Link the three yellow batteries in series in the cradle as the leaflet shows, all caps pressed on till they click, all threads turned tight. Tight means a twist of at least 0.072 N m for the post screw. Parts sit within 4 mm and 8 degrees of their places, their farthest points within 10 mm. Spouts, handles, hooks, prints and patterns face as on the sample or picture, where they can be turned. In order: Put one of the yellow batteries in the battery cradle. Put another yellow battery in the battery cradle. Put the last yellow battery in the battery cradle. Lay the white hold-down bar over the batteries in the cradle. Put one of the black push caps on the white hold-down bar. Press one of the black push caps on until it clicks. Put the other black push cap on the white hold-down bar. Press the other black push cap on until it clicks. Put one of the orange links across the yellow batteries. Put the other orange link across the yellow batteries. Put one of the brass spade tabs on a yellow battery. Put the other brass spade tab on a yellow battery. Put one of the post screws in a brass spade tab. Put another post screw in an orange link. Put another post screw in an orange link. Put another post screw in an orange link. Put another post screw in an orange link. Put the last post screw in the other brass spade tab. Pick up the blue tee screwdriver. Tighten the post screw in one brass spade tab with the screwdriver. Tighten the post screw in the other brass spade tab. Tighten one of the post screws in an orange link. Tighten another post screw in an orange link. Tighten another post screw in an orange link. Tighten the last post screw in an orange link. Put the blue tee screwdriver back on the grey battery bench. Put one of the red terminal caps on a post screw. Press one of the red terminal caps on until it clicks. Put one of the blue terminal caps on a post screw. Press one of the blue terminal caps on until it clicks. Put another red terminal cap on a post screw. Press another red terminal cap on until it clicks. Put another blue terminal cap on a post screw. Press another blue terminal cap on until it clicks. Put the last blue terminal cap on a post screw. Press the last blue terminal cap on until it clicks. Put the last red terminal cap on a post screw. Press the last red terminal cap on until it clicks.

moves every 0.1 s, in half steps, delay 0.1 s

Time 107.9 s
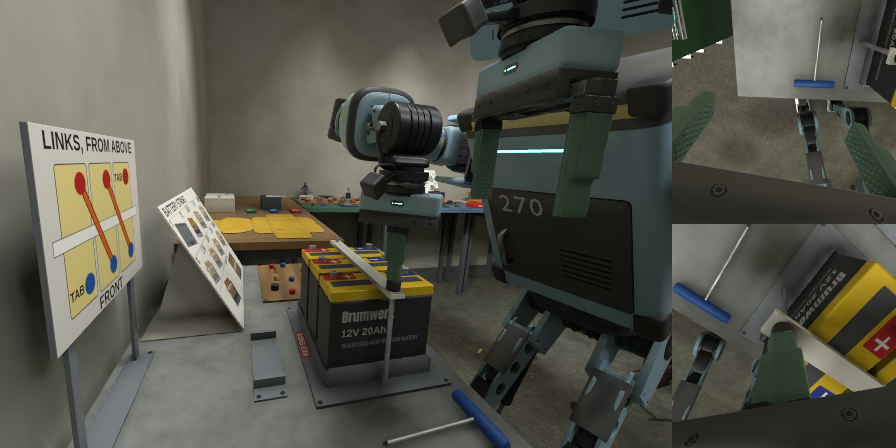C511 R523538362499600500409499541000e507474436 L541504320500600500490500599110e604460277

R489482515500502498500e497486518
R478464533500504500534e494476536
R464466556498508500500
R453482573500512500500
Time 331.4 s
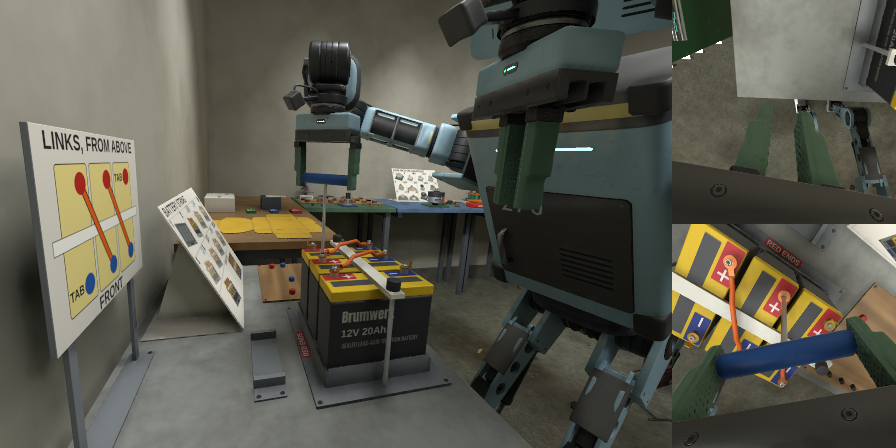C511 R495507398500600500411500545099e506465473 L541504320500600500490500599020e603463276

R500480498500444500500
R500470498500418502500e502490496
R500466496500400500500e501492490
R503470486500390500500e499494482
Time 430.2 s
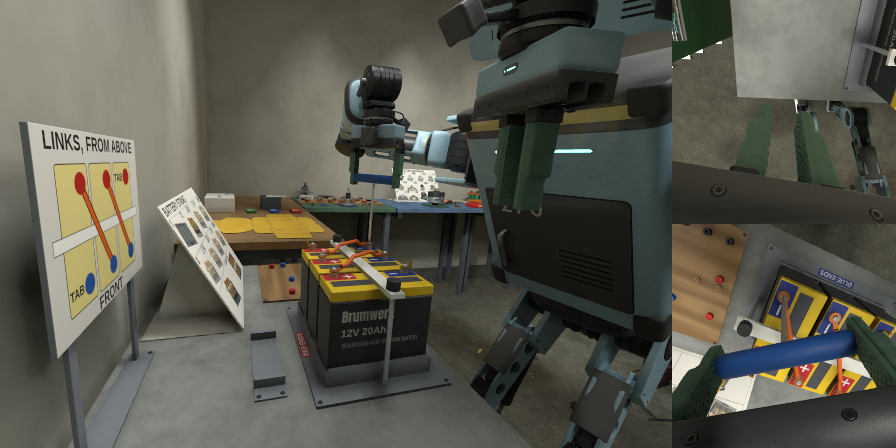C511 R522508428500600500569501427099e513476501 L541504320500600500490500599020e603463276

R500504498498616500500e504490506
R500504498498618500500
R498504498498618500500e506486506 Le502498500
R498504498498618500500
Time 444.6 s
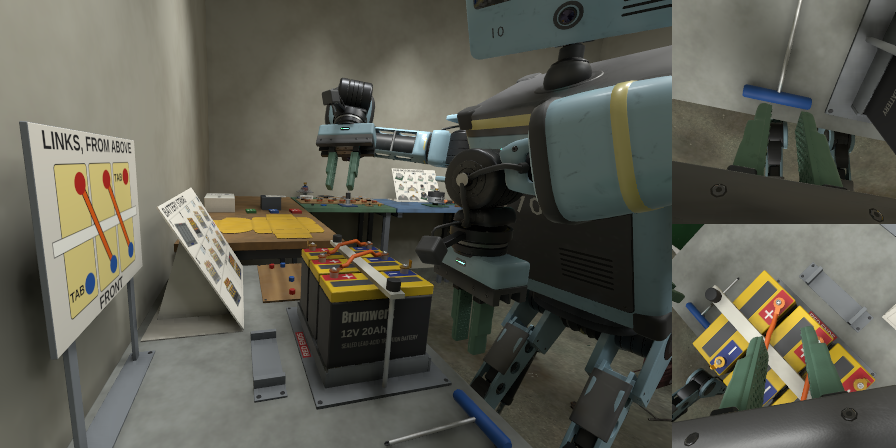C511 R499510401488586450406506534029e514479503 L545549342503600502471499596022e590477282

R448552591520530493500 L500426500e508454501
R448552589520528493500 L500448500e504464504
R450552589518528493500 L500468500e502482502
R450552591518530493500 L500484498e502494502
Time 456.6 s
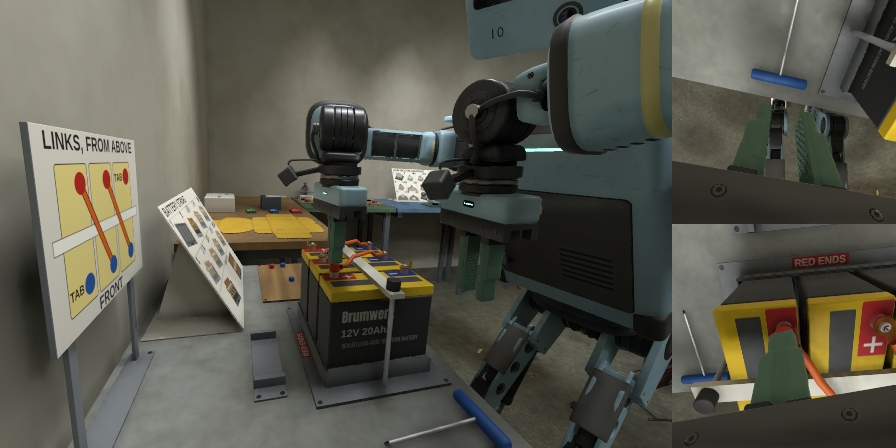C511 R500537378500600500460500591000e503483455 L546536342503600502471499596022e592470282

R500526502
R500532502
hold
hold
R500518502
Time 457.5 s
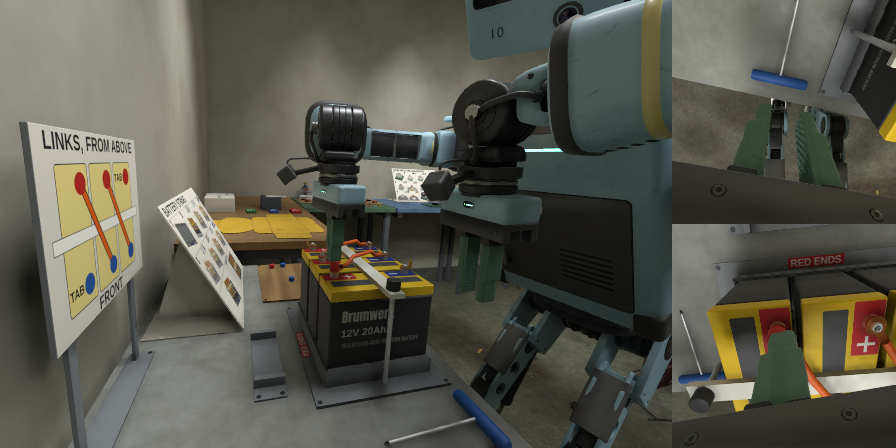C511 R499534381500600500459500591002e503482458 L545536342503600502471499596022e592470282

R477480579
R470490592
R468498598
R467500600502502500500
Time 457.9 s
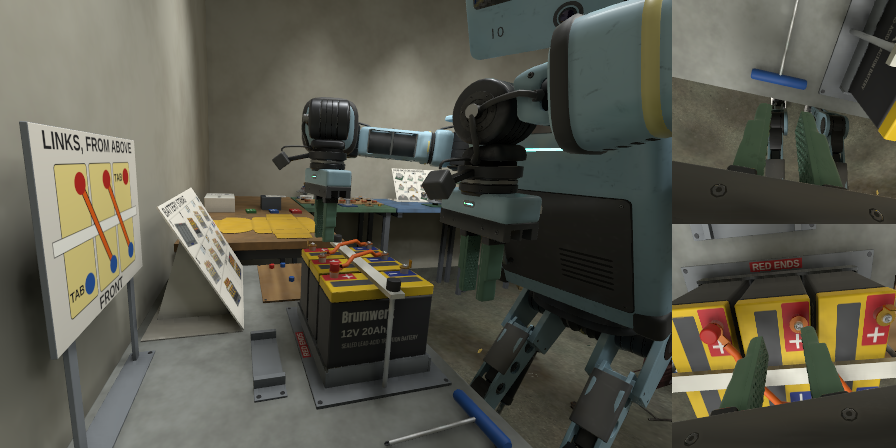C511 R493532400500600500459500591029e504481477 L545536342503600502471499596022e592470282

R469500600
R469500600e528498586
R469500600500502500500e533496582
R470502598e535504576
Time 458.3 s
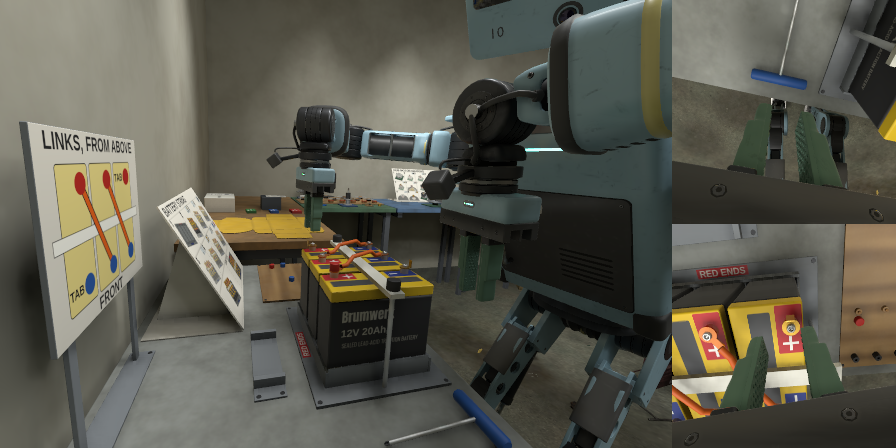C511 R486532422500600500461500592029e510481496 L545536342503600502471499596022e592470282

R470510594e536504566
R470524588e536508560
R475540583
R479560575502502498500
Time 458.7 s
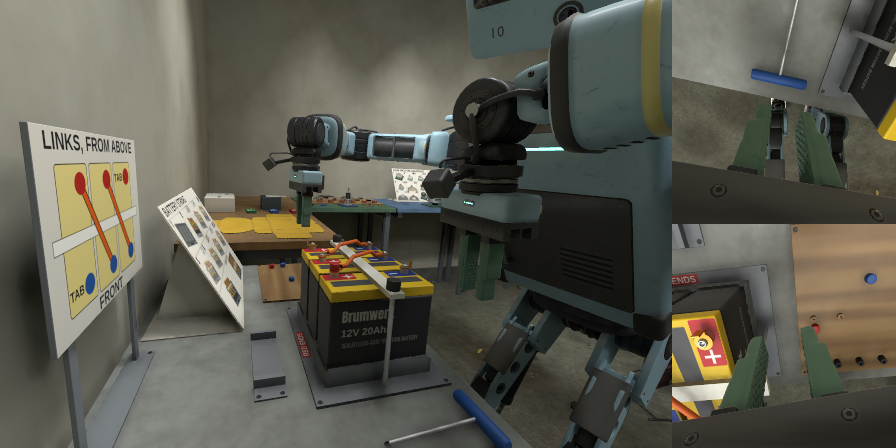C511 R480537442500600500461500592029e518483509 L546536342503600502471499596022e592470282

R478572567
R480578563
R480580565
R482580565
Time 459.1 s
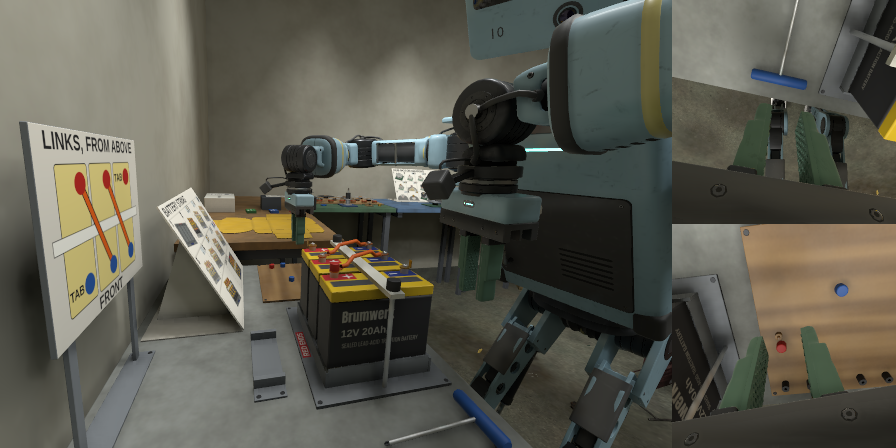C511 R475553457500600500462500592029e523488516 L545536342503600502471499596022e592470282

R482578563500502502500
R482572557
R485564551
R490548537
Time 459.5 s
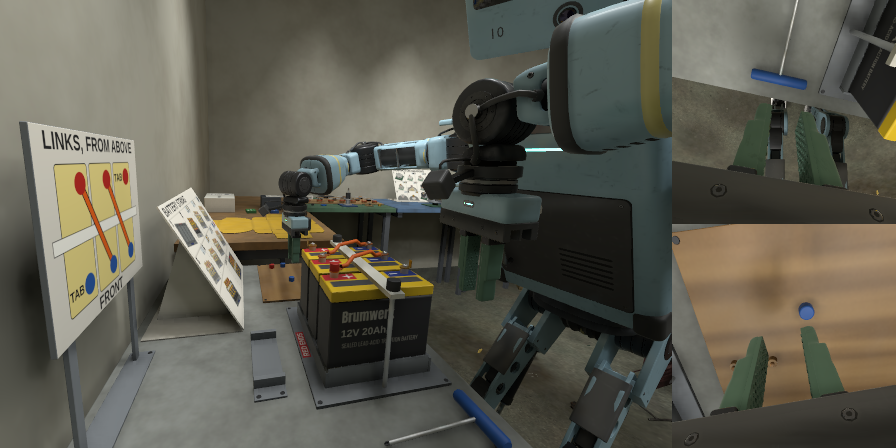C511 R471569469500600500463500593029e526492519 L545536342503600502471499596022e592470282

R492530524
R495512510
R500502502
hold
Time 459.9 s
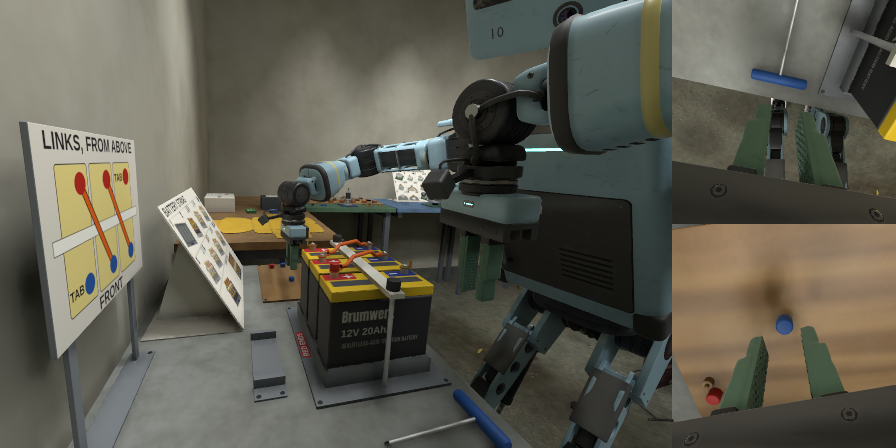C511 R471573472499600500463500593029e526493519 L545536342503600502471499596022e592470282

R500500500
R500502500
R500512500e494496496
R500526500
R500536500
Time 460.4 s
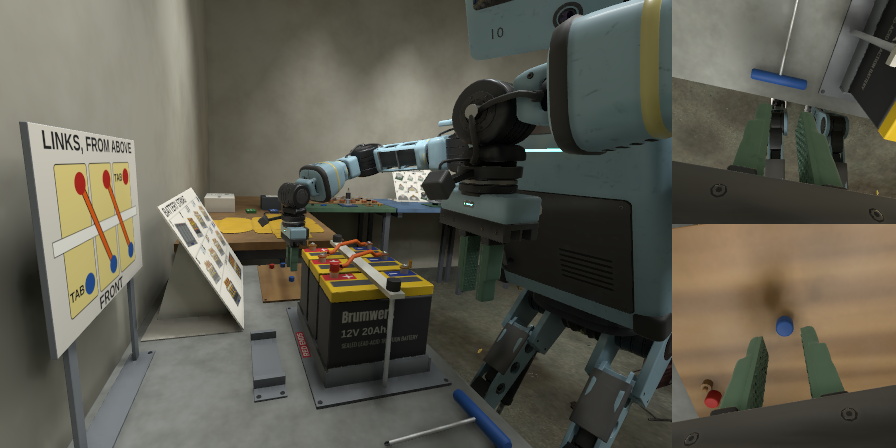C511 R470576472499600500463500593029e526493518 L546536342503600502471499596022e592470282

R500544500
R500536502
R500522502
hold
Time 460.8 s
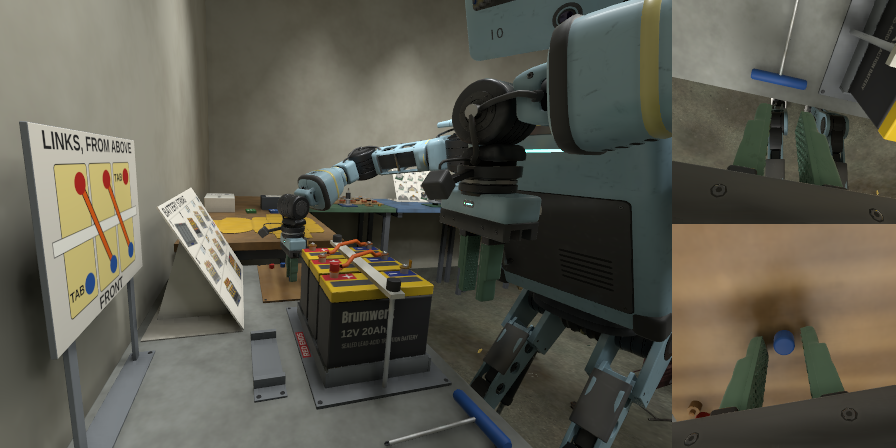C511 R470583473499600500463500593029e524495517 L545536342503600502471499596022e592470282

R502502498
hold
R500500500
R500500500500500498471
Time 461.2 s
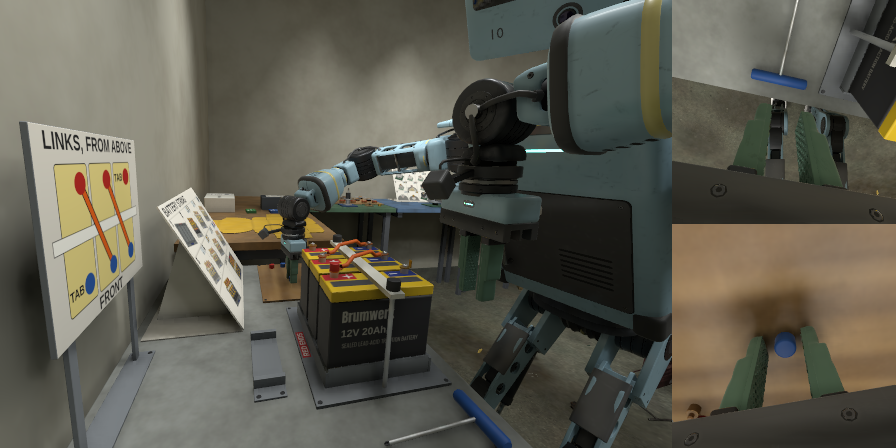C511 R470584473499600500463500593029e524495517 L545536342503600502471499596022e592470282

R500500500
R500500500500500500500
hold
hold
hold
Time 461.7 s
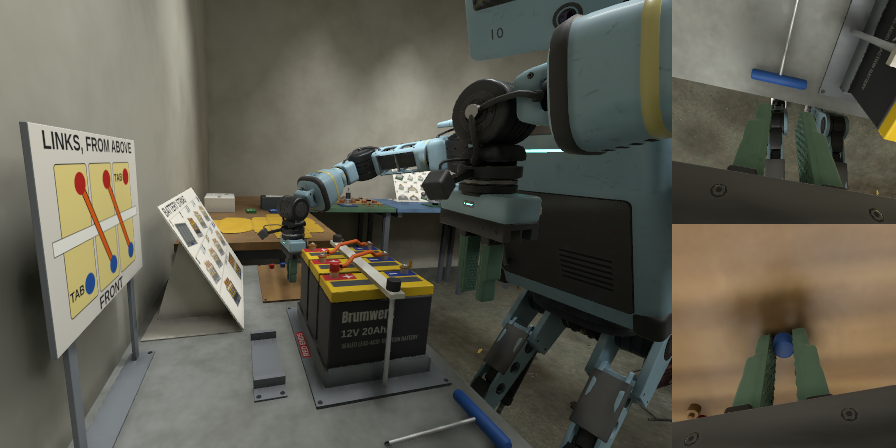C511 R470584473500600500463500593016e524496516 L545536342503600502471499596022e592470282

R502488498
R504472494
R515450485
R528434478
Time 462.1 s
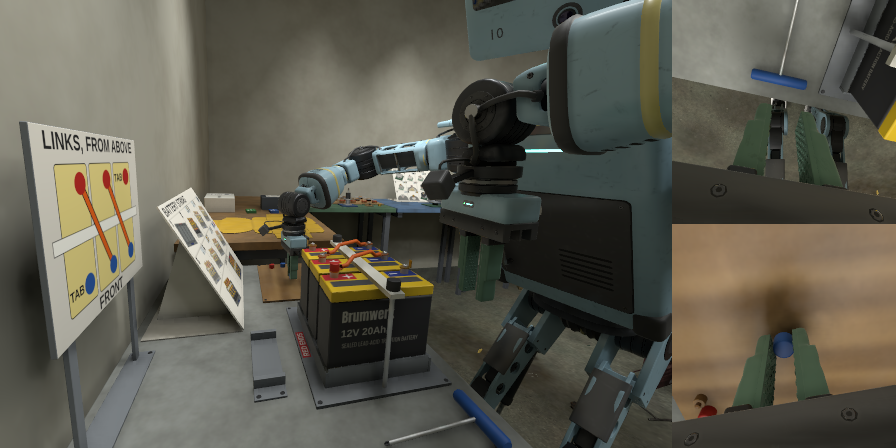C511 R472578471500600500463500593016e526494518 L545536342503600502471499596022e592470282

R538424466
R547418457500498500500
R551420453
R551420453
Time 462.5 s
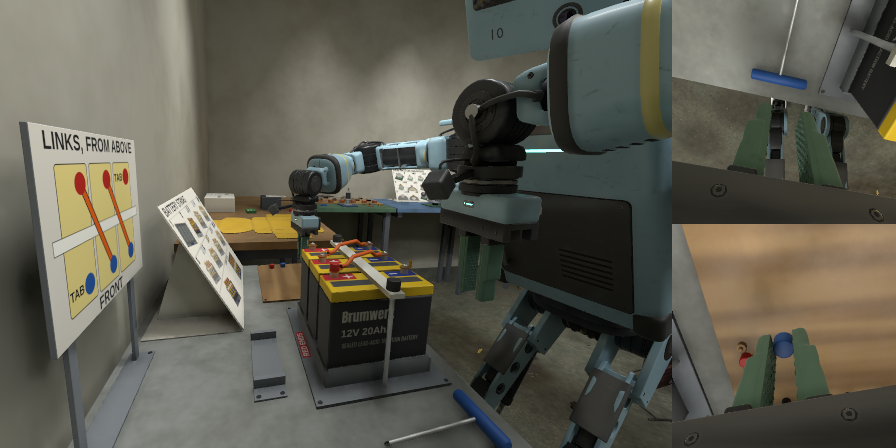C511 R482560462499600500462499592016e529490522 L545536342503600502471499596022e592470282

R551420453e500478502
R553420453500498498500
R553422451
R553426449
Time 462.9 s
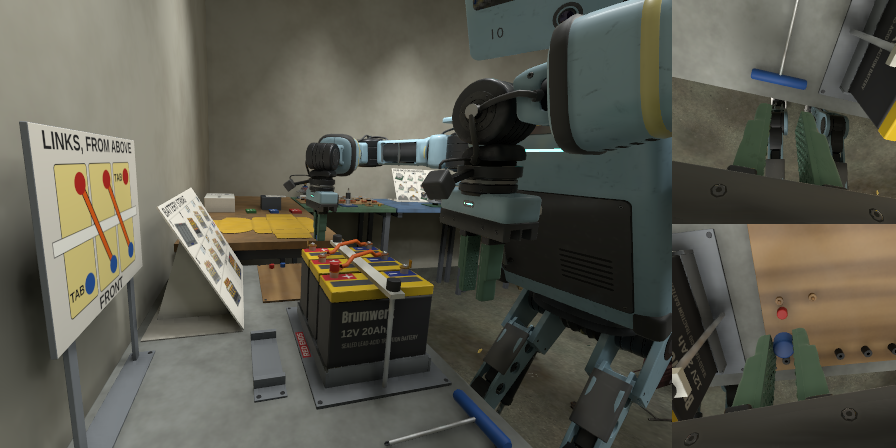C511 R494543452499600500461500592016e528485521 L545536342503600502471499596022e592470282

R558438448
R564454442500498500500
R570472436
R572488435498498498500e465488458
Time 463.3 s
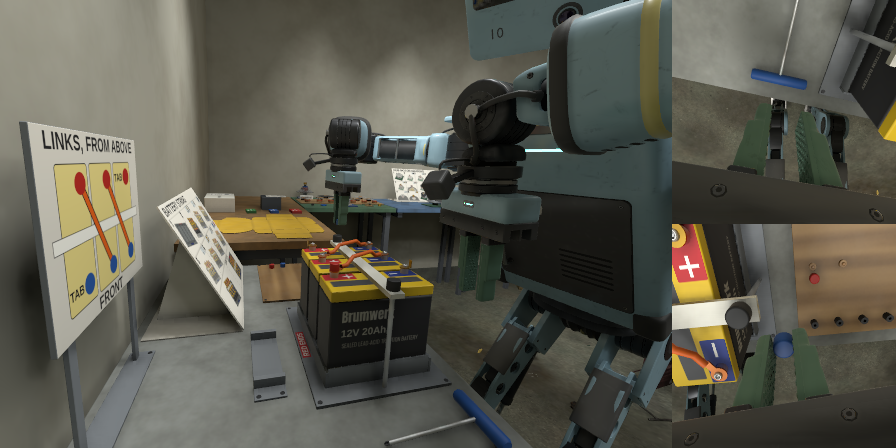C511 R508532440499600501460499592016e522483515 L545536342503600502471499596022e592470282

R568500438e465486456
R557508450e469494456
R538510466
R521508481
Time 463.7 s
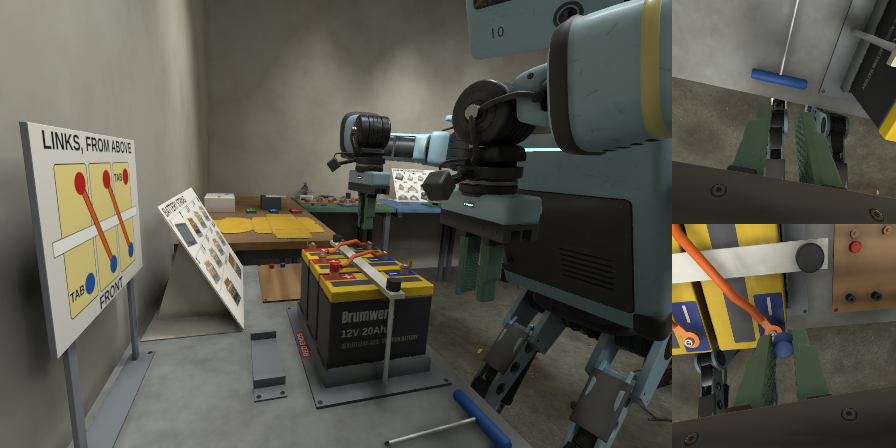C511 R520533429500600500460500591016e515481505 L545536342503600502471499596022e592470282

R511506493
R502502498
hold
hold
R500506500e498512500 Le498508500
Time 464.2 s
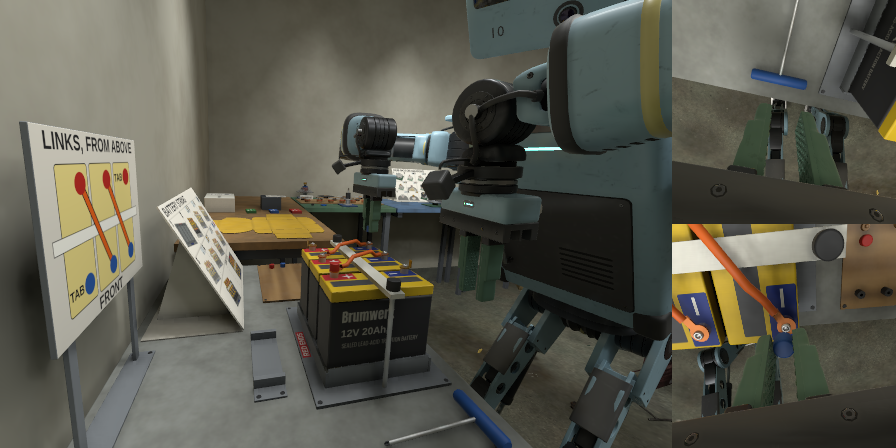C511 R521534428500600500460500591016e515482504 L545536342503600502471499596022e592470282

R500512502
R500516502
R500518502
R500522502
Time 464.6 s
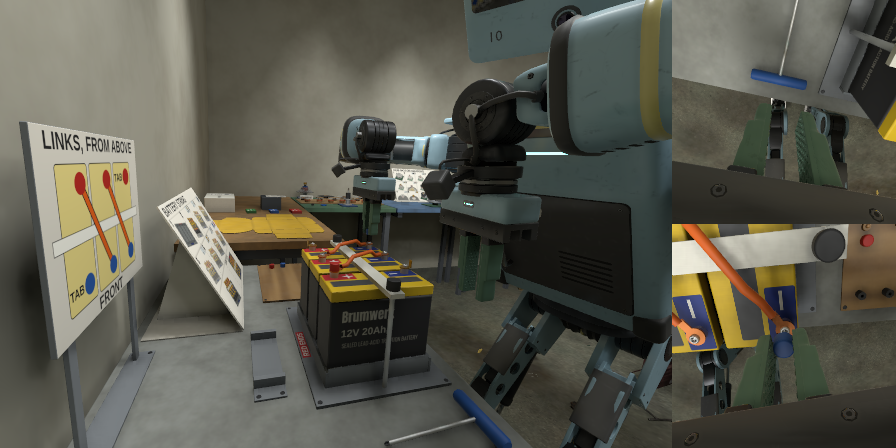C511 R521536428500600500460500591016e515485505 L545535342503600502471499596022e592471282

R500516500
R500508500
hold
hold
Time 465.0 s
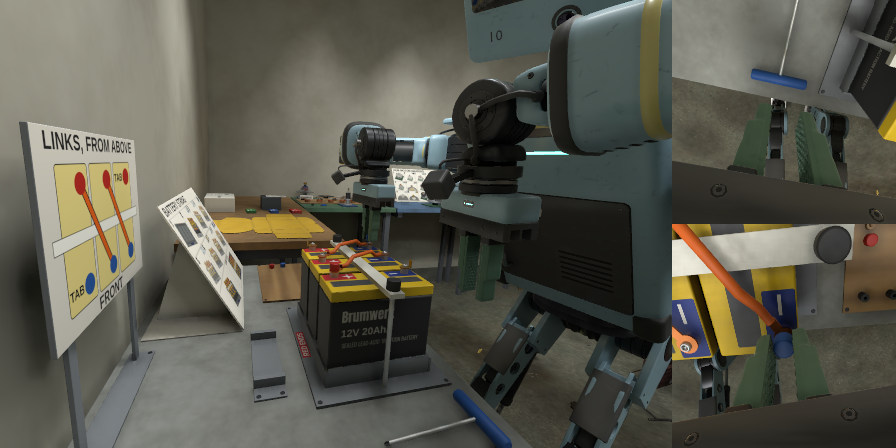C511 R521539428500600500460500591016e515486505 L545536342503600502471499596022e592471282

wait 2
R500502500
R500508500
R500510500
R500506500
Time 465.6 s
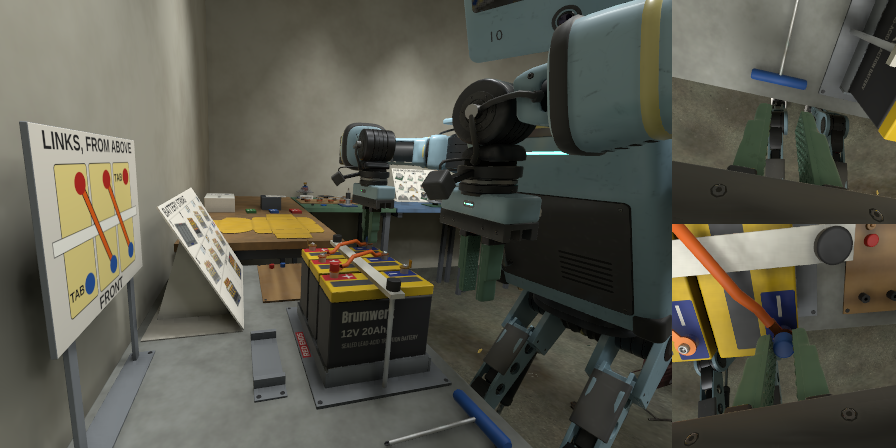C511 R521541428500600500460500591016e515486505 L545536342503600502471499596022e592471282

hold
hold
R500502500500500500510
R500502500500500500505
hold
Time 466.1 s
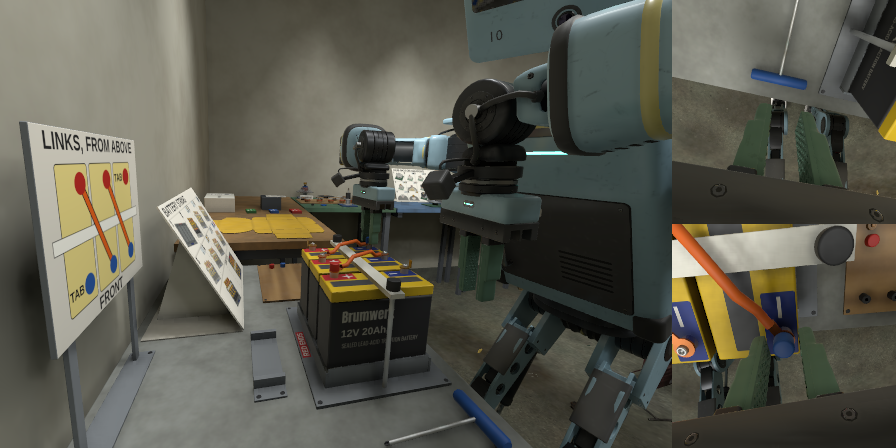C511 R521541428500600500460500592023e515486505 L545536342503600502471499596022e592471282

hold
hold
hold
R500492500
R500484500
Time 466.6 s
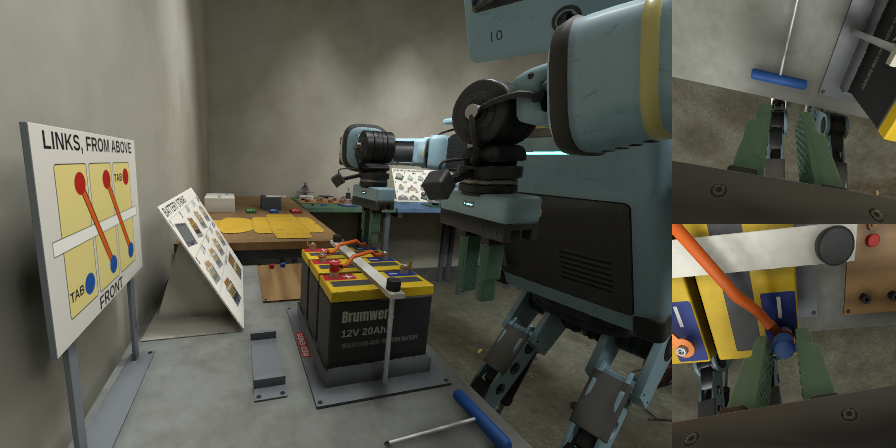C511 R521540428500600500460500591021e515486505 L545536342503600502471499596022e592471282

R500480500
R498482500
R498488500
R500496500
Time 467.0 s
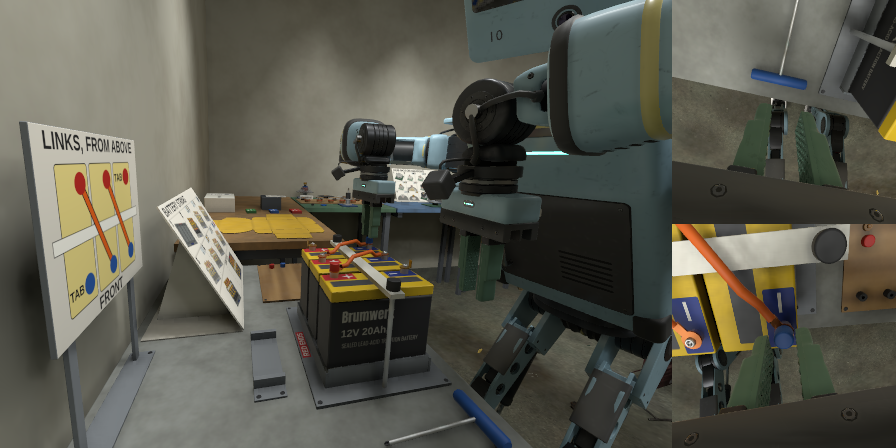C511 R521537428500600500460500592021e515485505 L545536342503600502471499596022e592471282

hold
hold
R500500500500498500479
hold
R500500500500500500500
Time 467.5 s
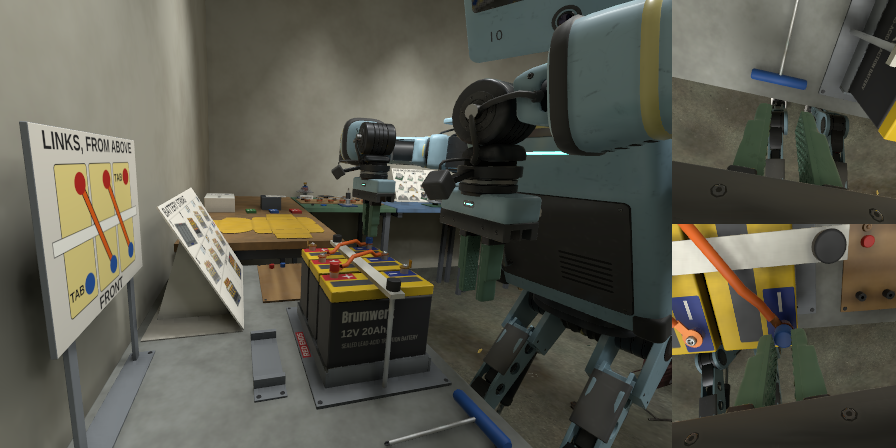C511 R521537428500600500459500591000e515485505 L545536342503600502471499596022e592471282

hold
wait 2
R500506500
R500512500
R500518500
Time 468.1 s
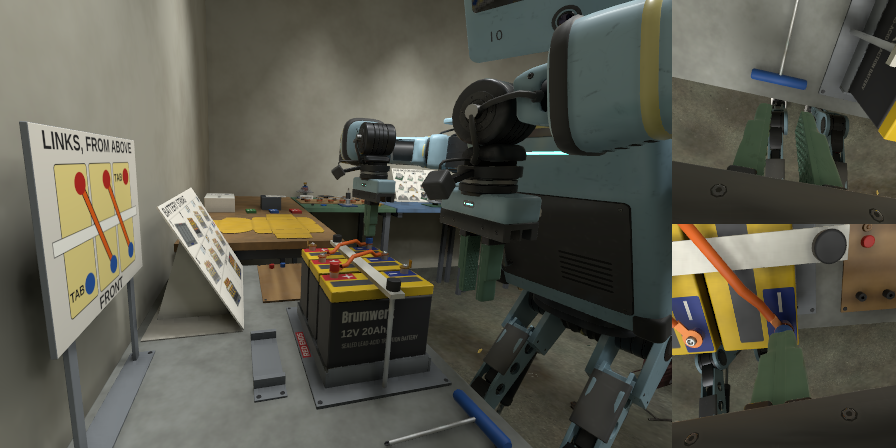C511 R521537428500600500459500591000e515485505 L545536342503600502471499596022e592471282

R500520500
R500526500
R500528500
R500530500
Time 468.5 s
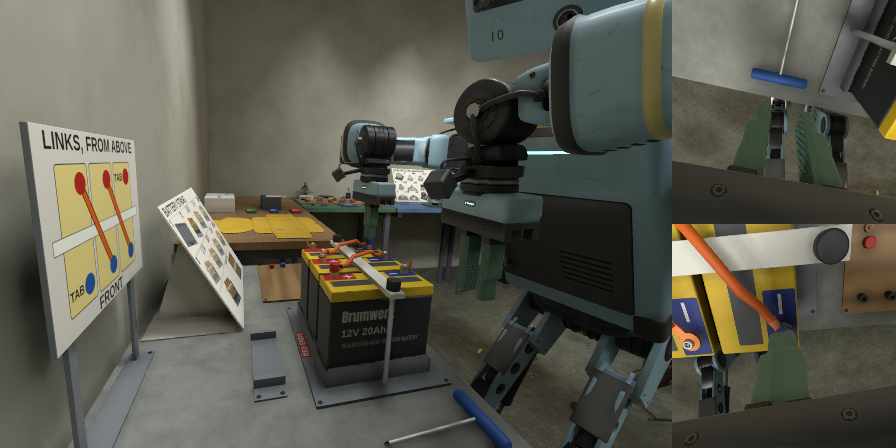C511 R521538428499600500459500591000e515486505 L546536342503600502471499596022e592471282

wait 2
R500516502
R498502504
R487484513
R472466526500500500529
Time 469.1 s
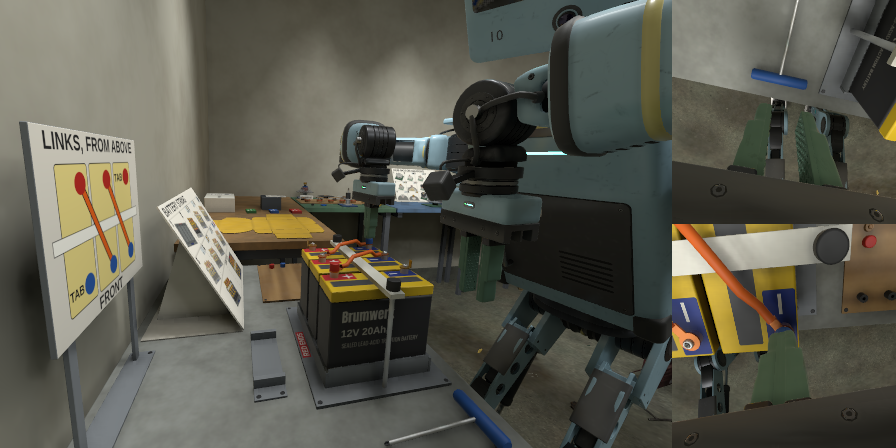C511 R521538429500600500459500591000e515485506 L545536342503600502471499596022e592471282

R457466545
R442480560500502500500
R429498570
R427514573
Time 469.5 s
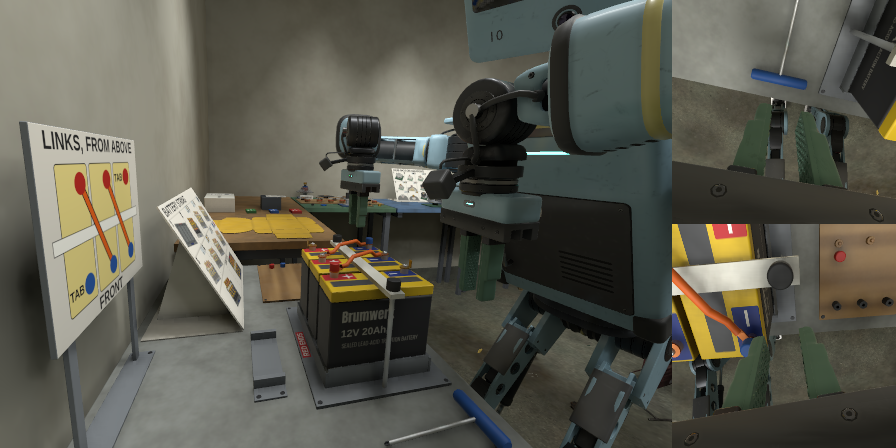C511 R510532439500600499460501592029e523485517 L546536342503600502471499596022e592471282

R429528574502502502500
R433538570
R433548568
R433552568
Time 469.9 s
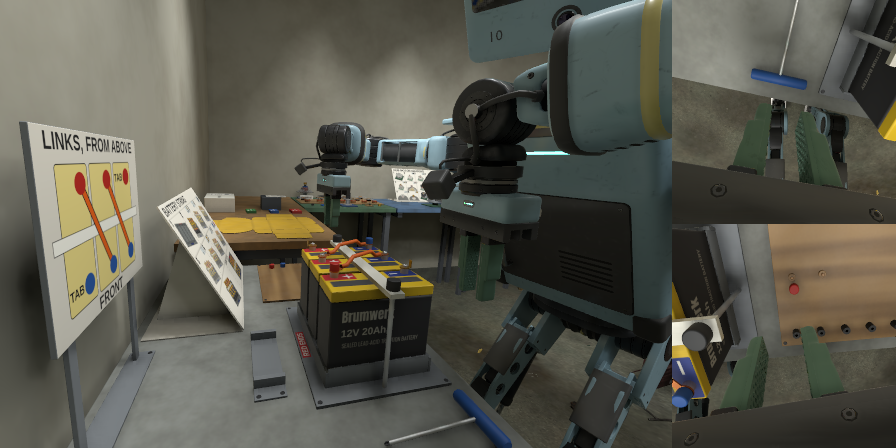C511 R495539455500600500461500592029e531487524 L546536342503600502471499596022e592471282

R433552568
R436550566500502500500
R436552566e498502500
R434554566
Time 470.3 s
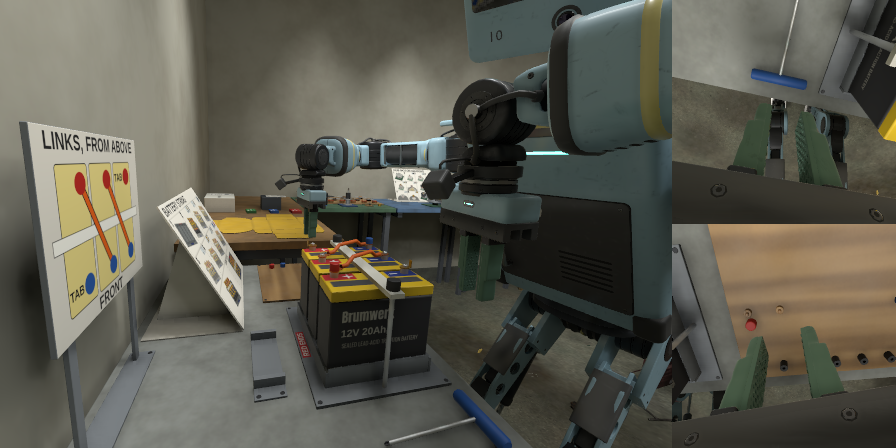C511 R480550470501600500461501592029e533488525 L545536342503600502471499596022e592471282

R434550566
R436552566
R436552566502502500500
R436552564
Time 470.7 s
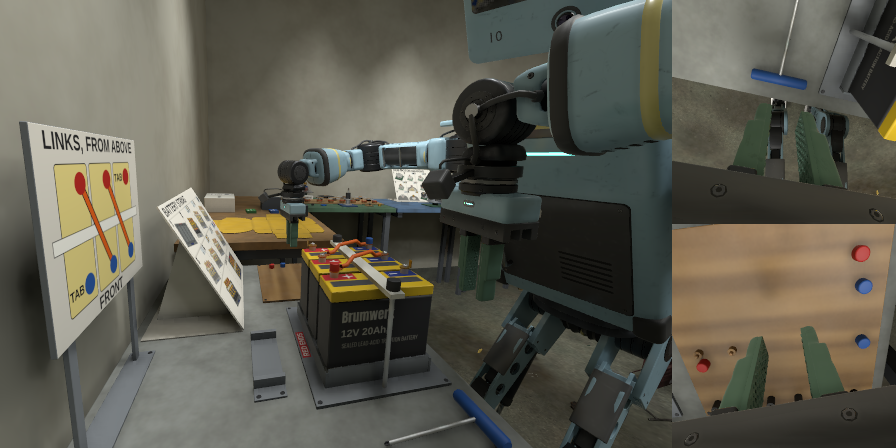C511 R466562485500600500462500592029e529491522 L545536342503600502471499596022e592471282

R438548558
R446544553
R461532538
R475520520
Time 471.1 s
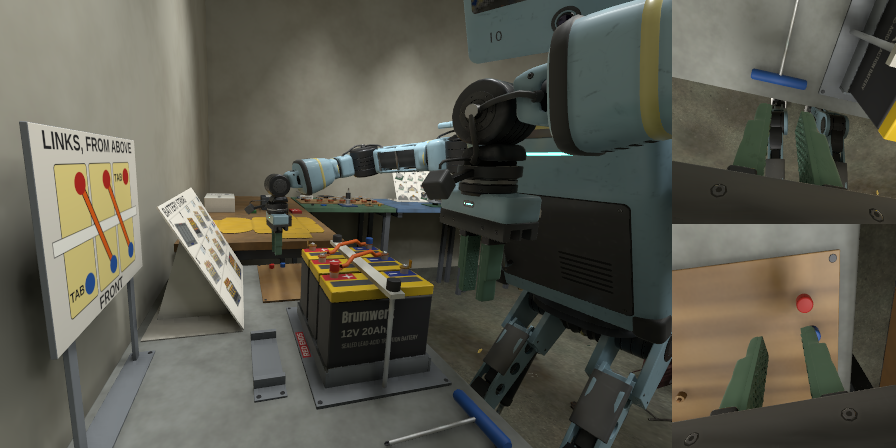C511 R453572498500600500462500593029e524495516 L545536342503600502471499596022e592471282

R487508509e491498489
R496502502
hold
hold
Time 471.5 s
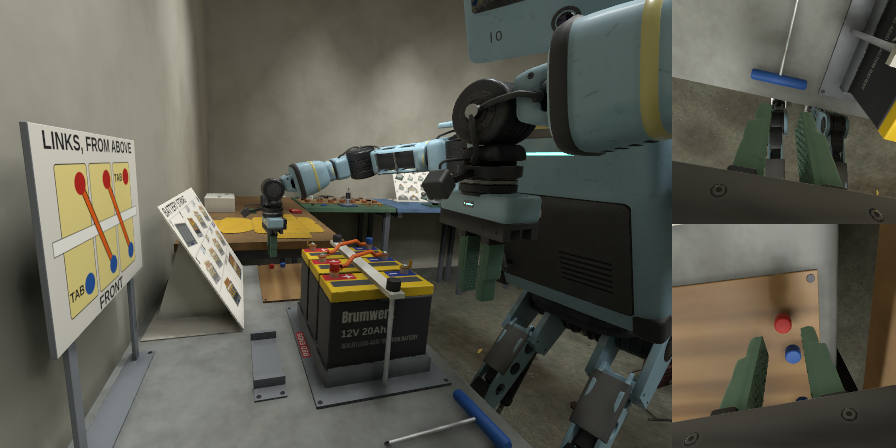C511 R451573499500600500462500593029e522495515 L545536342503600502471499596022e592471282

R500512498
R500526500
R500540500
R500544500
